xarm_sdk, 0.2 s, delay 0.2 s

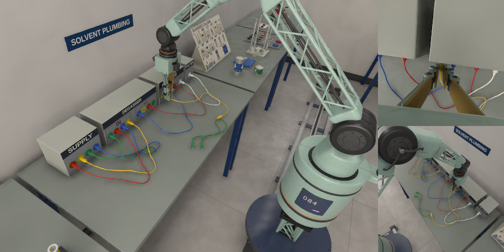R 18 -854 887, 0 0 -100, -100 -1 0, 12. Camera 959 -192 1651, -67 -37 -65, -52 85 5
arm.set_servo_cartesian([18.1, -854.2, 886.9, 179.9, -0.1, -89.7])
arm.set_gripper_position(58)

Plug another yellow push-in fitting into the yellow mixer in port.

arm.set_servo_cartesian([17.8, -862.6, 888.4, 179.9, -0.1, -89.7])
arm.set_gripper_position(2)
